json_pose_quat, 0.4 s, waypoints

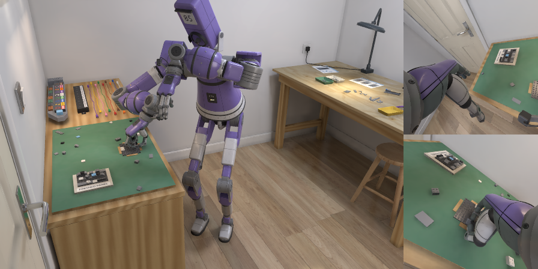R 469 -222 13, 2 4 -100, 66 -76 -2, 4, tips 18 33 106, 18 60 107, 6 45 63, -10 43 56. L 532 -39 250, 0 0 -100, -100 0 0, 96, tips 15 12 123, 21 -106 124, 4 -106 125, -13 -107 122. Base. Camera 1640 487 766, -84 -29 -46, -32 95 0
{"right": {"position": [0.469, -0.222, 0.013], "rotation": [0.016, -0.937, -0.349, -0.016], "gripper": 0.004, "thumb": [0.018, 0.033, 0.106], "index": [0.018, 0.060, 0.107], "middle": [0.006, 0.045, 0.063], "ring": [-0.010, 0.043, 0.056]}, "left": {"position": [0.532, -0.039, 0.250], "rotation": [0.000, 0.707, -0.707, 0.000], "gripper": 0.096, "thumb": [0.015, 0.012, 0.123], "index": [0.021, -0.106, 0.124], "middle": [0.004, -0.106, 0.125], "ring": [-0.013, -0.107, 0.122]}, "base": [0.000, 0.000, 0.000]}

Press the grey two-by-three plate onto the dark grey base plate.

{"right": {"position": [0.469, -0.223, 0.011], "gripper": 0.000, "thumb": [0.018, 0.036, 0.104], "index": [0.019, 0.055, 0.105], "middle": [0.006, 0.044, 0.063]}}
